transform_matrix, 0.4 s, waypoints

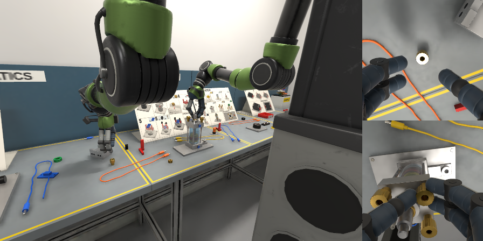R 485 -199 173, 0 -1 -100, -1 -100 1, 9, tips 0 -14 145, 12 12 146, -12 12 146. L 510 222 87, 0 0 -100, 87 -49 0, 34, tips 0 26 145, 12 -25 147, -12 -25 147. Base. Camera -152 318 388, 79 -53 -29, -55 -83 3
right matrix: 1.000 -0.008 0.000 0.485 -0.008 -1.000 -0.006 -0.199 0.000 0.006 -1.000 0.173; gripper: 0.009; thumb: 0.000 -0.014 0.145; index: 0.012 0.012 0.146; middle: -0.012 0.012 0.146
left matrix: 0.489 0.872 0.002 0.510 0.872 -0.489 -0.001 0.222 0.000 0.002 -1.000 0.087; gripper: 0.034; thumb: 0.000 0.026 0.145; index: 0.012 -0.025 0.147; middle: -0.012 -0.025 0.147
base: 0.000 0.000 0.000

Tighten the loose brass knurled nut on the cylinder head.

right matrix: 0.950 -0.313 -0.002 0.483 -0.313 -0.950 -0.004 -0.198 0.000 0.004 -1.000 0.173; gripper: 0.000; thumb: 0.000 0.005 0.136; index: 0.012 -0.004 0.139; middle: -0.012 -0.004 0.139
left matrix: 0.489 0.873 0.002 0.510 0.873 -0.489 -0.001 0.222 0.000 0.003 -1.000 0.087; thumb: 0.000 0.026 0.146
